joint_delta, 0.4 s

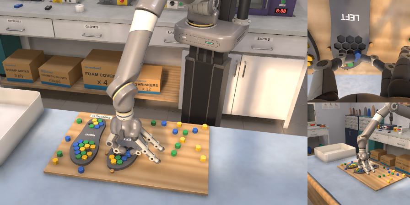R joints 1 63 3 79 -12 45 -124, 692 16 48, -2 4 -100, -37 93 4, 12, tips 0 -21 158, 30 120 161, 0 15 161, -30 114 166. Torso joints 881. Base. Camera 1385 535 862, -71 -42 -56, -52 86 1

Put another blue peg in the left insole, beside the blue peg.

R501508501496501494502488t500502499i500501500m500497499r500506495 B500500500
